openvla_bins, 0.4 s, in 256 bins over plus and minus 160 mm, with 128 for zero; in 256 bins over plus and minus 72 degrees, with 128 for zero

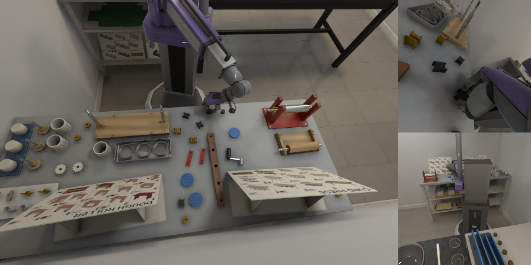R 57 -115 978, -7 43 90, -97 -24 4, 17, tips 16 34 121, 20 66 123, 3 66 123, -12 62 119, -28 64 108. Base. Camera 1705, 7 -43 -90

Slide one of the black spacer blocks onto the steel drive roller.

128 128 128 128 128 128 9 127 119 132 129 134 130 128 131 129 128 136 128 128 137 128 128 128 128
